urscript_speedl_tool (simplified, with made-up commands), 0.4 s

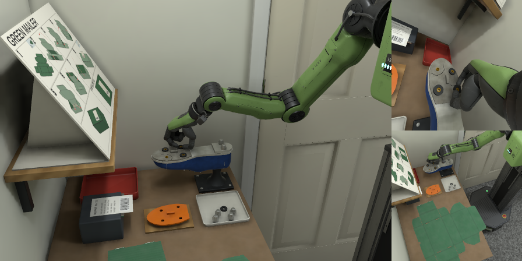R -51 578 978, 2 100 6, -93 0 37, 8, tips 17 29 107, 18 61 109, 6 43 74, -10 40 66. Base. Camera 1494, 0 46 89, 100 0 0

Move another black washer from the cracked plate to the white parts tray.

speedl(in_tool([0.000, 0.000, -0.003, 0.00, 0.00, 0.00]), a=5)
rq_move(255)
set_thumb([0.001, 0.006, -0.005])
set_index([0.002, -0.006, -0.007])
set_middle([0.000, 0.000, -0.008])
set_ring([0.000, 0.000, -0.008])
set_base([0.000, 0.000, 0.000])
